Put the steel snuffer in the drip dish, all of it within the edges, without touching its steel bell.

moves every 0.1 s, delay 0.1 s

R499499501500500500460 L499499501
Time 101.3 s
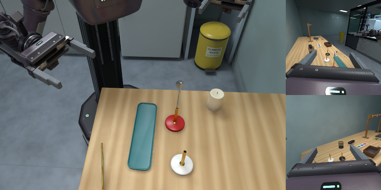C549 R465602359585507447447504415110e389655437 L562604420449507414414505551110e565643531

R503502502500499501460
R508507504500496504460
R515513507501493506500
R521518509502491508460
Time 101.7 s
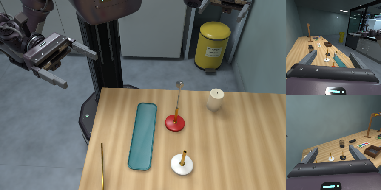C549 R467604360586511451450502413096e388654436 L562604420449507414414505551110e565643531

R527523511502490510460
R531527513502489511470
R534529514502488512500
R536530515502488512500e502490471
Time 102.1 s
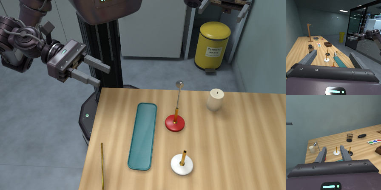C549 R480615364590526465465498406044e385651429 L562604420449507414414505551110e565643531

R536530514502489511500e505490472
R536530514502489510500e500484470
R536530513502489509500e505486470
R535530512501490509500e519494473
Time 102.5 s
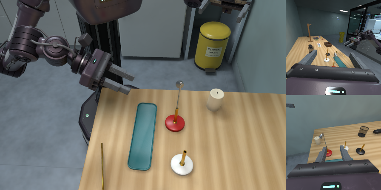C549 R497629370589542482482497402044e385645416 L562604420449507414414505551110e565643531

R536529512501491508500
R537528511501492508500
R534526509501493507500
R529522507501495505500
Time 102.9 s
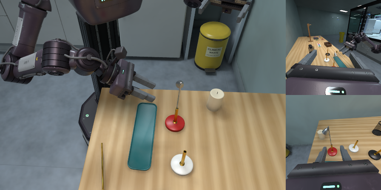C549 R513642375585553495496497400044e396644406 L562604420449507414414505551110e565643531

R522516505501496503500
R515510503501497502500
R508506501
hold
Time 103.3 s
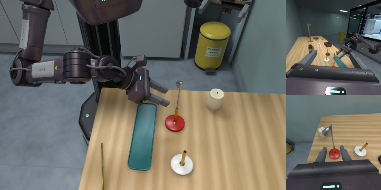C549 R523649376582557500501499400044e405644402 L562604420449507414414505551110e565643531

hold
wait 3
R498499501
hold
hold
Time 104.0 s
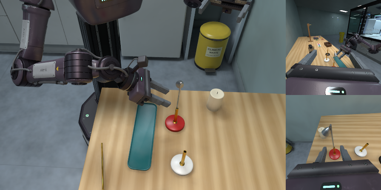C549 R523649376582557500501499400044e406644402 L562604420449507414414505551110e564643531

R500499501500500500478
R505503501
R511508500
R515512500e515506502
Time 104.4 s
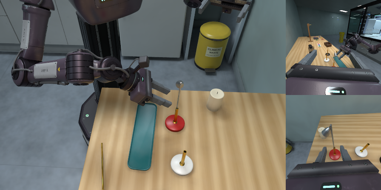C549 R524651376582557500501499400041e406644402 L562604420449507414414505551110e565643531

R517512501e516506503
R514510501499500500500
R509507500
R504504501
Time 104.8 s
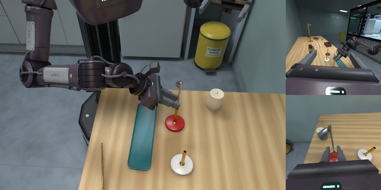C549 R531656376582557500502498400022e412646403 L562604420449507414414505551110e565643531

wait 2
R498499500500500500478
hold
R499499500
hold
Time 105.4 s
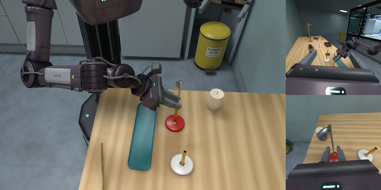C549 R532656376582558500502498400022e413647403 L562604420449507414414505551110e565643531

hold
hold
hold
hold
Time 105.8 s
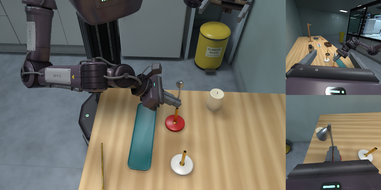C549 R532656376582558500502498400003e413647403 L562604420449507414414505551110e565643531

R499490501
R499480501
R499471501
R499463501
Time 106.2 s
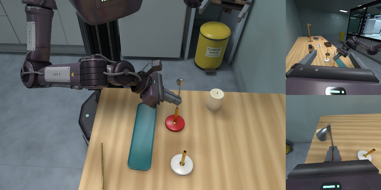C549 R532652376582557500501498400003e414645401 L562604420449507414414505551110e565643531

R499457501e507476475
R497458500e499466469
R491470498497498503500e493465473
R485483497494495506500e491468479
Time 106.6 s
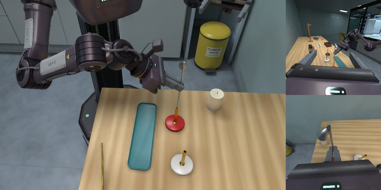C549 R532635376582558500501498400003e415635391 L562604420449507414414505551110e565643531

R484496497492493508500e490469482
R486505497490491510500e491469483
R488508497488490511500e495468485
R489508497488491511500e497469487
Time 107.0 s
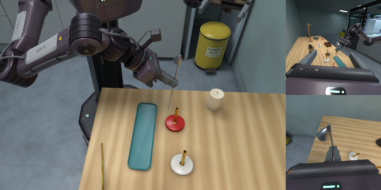C549 R526633375574567500512487402003e411621383 L562604420449507414414505551110e564643531

R489509497488491511500e499471489
R489510497489491511500e500470490
R489510497489491511500e501472492
R488510497488490511500e503474494
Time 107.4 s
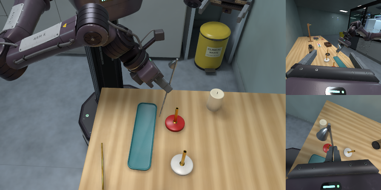C549 R522637373562578497529473408003e410608378 L562604420449507414414505551110e564643531

R488511497488490511500e503472494
R488512497488491510500e505474496 L499500501
R489512497489491510500e506476497
R489512497489491511500e509475497
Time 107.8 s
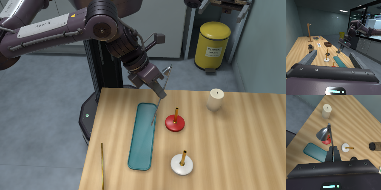C549 R517642372549586490547463420003e411596375 L562604420449507414414505551110e564643531

R488513496488491511500e510476498
R489512496488491511500e512476499
R489513497488491511500e513475500
R489514497488491511500e515476501
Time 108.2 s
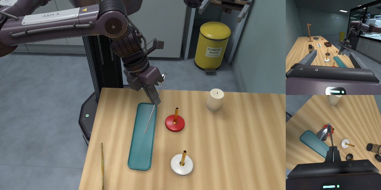C549 R513648370536591480564460435003e415585375 L562604420449507414414505551110e564643531

R490514496488490511500e516483501
R491514496489490511500e519484502
R491514496489491511500e521484503
R491514497488491510500e523484504
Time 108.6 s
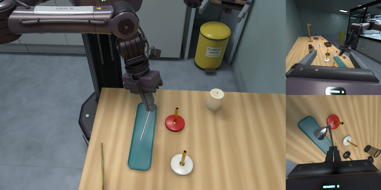C549 R509655368525592468580462453003e421576375 L562604420449507414414505551110e564643531

R491515497488491510500e521490503
R492516497489491510500
R493520497490492509500
R493523497491494508500
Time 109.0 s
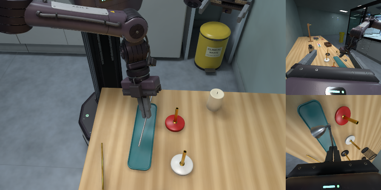C549 R506662366516588455591469471003e430572376 L562604420449507414414505551110e564643531

R495521498495496505500
R497516500
R498509501
hold
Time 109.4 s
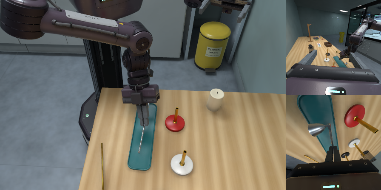C549 R504671365512585449594475479003e436576377 L562604420449507414414505551110e564643531

hold
hold
R499507500
R499514499499500500500
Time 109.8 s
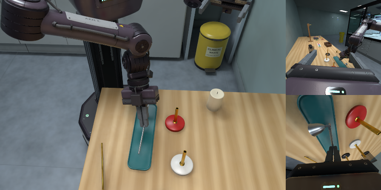C549 R504672365512585449594474479003e436576377 L562604420449507414414505551110e564643531

R500515500499499500500
R499512500
R499510500
R499507501
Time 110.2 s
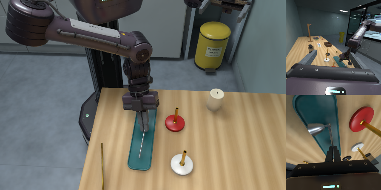C549 R504679365512585448595475480003e438580376 L562604420449507414414505551110e564643531

R499503501
hold
hold
R499499500500500499512
hold
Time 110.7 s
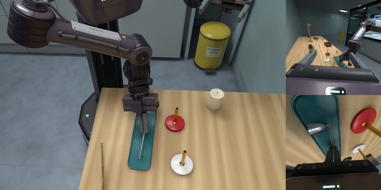C549 R504680365512585448595474480003e438581376 L562604420449507414414505551110e564643531

R499499501500500500500
hold
hold
R498500500
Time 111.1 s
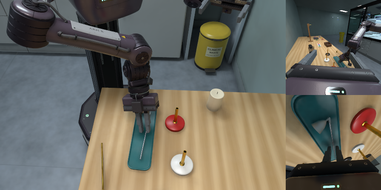C549 R504680365512585448595474480015e438581376 L562604420449507414414505551110e564643531

R498499500
R498494503
R498488507500500500540
R497480510500500500540
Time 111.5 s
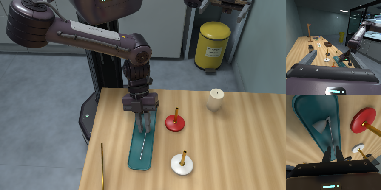C549 R504679365512585448595474480015e438580376 L562604420449507414414505551110e564643531

R496473511500500500540
R496467511500500500540e500472505
R496464510500500500532e503460510
R496466508e501463511
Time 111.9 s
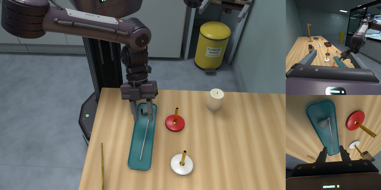C549 R503668370513585449594474480048e437572377 L562604420449507414414505551110e564643531

R497471506e498474509
R498478503e498483506
R498486501e499488505
R498493501e500493503
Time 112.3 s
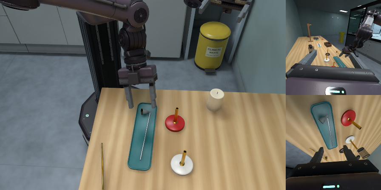C549 R502656373513585448595474481066e436560381 L562604420449507414414505551110e564643531

hold
hold
R499500500
hold
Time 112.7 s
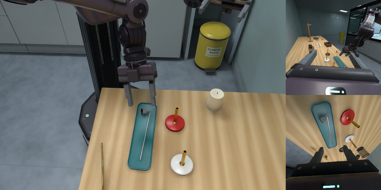C549 R502654373513585449595474480066e436557382 L562604420449507414414505551110e564643531

hold
hold
hold
hold
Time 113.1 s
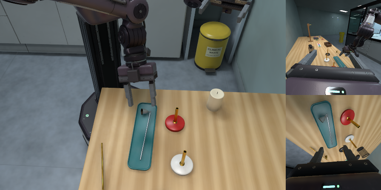C549 R502654373513585449595474480066e436558382 L562604420449507414414505551110e564643531

hold
hold
hold
hold
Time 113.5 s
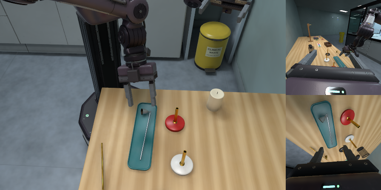C549 R502654373513585449595474480066e436558382 L562604420449507414414505551110e564643531

done
